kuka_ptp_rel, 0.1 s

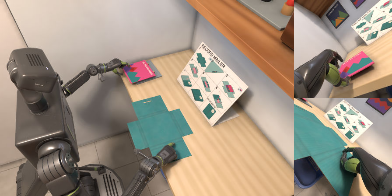R joints 16 38 -31 109 29 -43 15, 510 -154 -14, 33 17 -93, 83 41 37, 0, tips 33 78 94, 29 110 121, 5 40 64, -10 38 59, -22 37 55. L joints -14 27 32 110 55 -31 -22, 462 477 65, 68 7 -73, -73 -7 -68, 37, tips 15 -11 122, 15 -82 123, 6 -43 74, -10 -40 66, -21 -39 59. Torso joints 423. Base. Camera 226 -638 1062, 22 63 -75, 94 -34 -1

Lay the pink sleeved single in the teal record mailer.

L: PTP_REL {A1 -0.22, A2 0.04, A3 -0.47, A4 -0.55, A5 0.55, A6 1.11, A7 -0.92}
L: GRIP(41.3)
L: SET_thumb({thumb_x 0.1, thumb_y -5.0, thumb_z -1.2})
L: SET_index({index_x 0.1, index_y 2.2, index_z 3.3})
